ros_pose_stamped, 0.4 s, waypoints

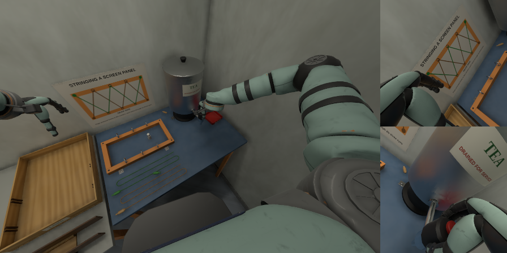R 536 -239 160, 1 0 -100, 100 -10 1, 36, tips 13 15 104, 20 62 105, 6 63 105. L 469 291 356, 0 0 -100, -100 0 0, 81, tips 13 10 103, 18 -89 104, 3 -90 105. Head -17 49. Camera 93 -23 669, 59 -20 -79, -30 -95 2
right_pose: {position: {x: 0.5360, y: -0.2386, z: 0.1605}, orientation: {x: 0.740, y: 0.672, z: 0.002, w: 0.004}}
right_gripper: {position: 0.0355}
right_thumb: {thumb_x: 0.0130, thumb_y: 0.0147, thumb_z: 0.1042}
right_index: {index_x: 0.0199, index_y: 0.0625, index_z: 0.1052}
right_middle: {middle_x: 0.0056, middle_y: 0.0631, middle_z: 0.1051}
left_pose: {position: {x: 0.4689, y: 0.2911, z: 0.3563}, orientation: {x: 0.707, y: -0.707, z: 0.001, w: 0.001}}
left_gripper: {position: 0.0806}
left_thumb: {thumb_x: 0.0127, thumb_y: 0.0103, thumb_z: 0.1033}
left_index: {index_x: 0.0178, index_y: -0.0890, index_z: 0.1043}
left_middle: {middle_x: 0.0035, middle_y: -0.0895, middle_z: 0.1052}
head: {pan: -0.304, tilt: 0.854}

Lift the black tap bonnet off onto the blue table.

right_pose: {position: {x: 0.5360, y: -0.2389, z: 0.1666}, orientation: {x: 0.741, y: 0.671, z: 0.002, w: 0.003}}
right_gripper: {position: 0.0207}
right_thumb: {thumb_x: 0.0138, thumb_y: 0.0329, thumb_z: 0.1002}
right_index: {index_x: 0.0186, index_y: 0.0528, index_z: 0.1040}
right_middle: {middle_x: 0.0053, middle_y: 0.0541, middle_z: 0.1028}
left_pose: {position: {x: 0.4689, y: 0.2915, z: 0.3566}, orientation: {x: 0.707, y: -0.707, z: 0.000, w: 0.001}}
